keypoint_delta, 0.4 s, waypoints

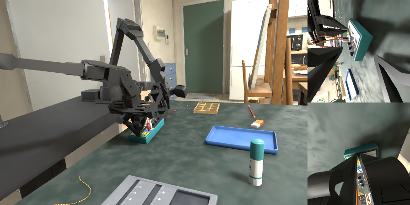R -66 248 609, 12 95 30, -90 -3 44, 7. L -3 237 745, -16 48 -86, 23 87 44, 66. Camera 287, -2 25 97, 100 7 0

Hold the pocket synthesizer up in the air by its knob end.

R499500499495501500503501496 L500500500500501500500501500
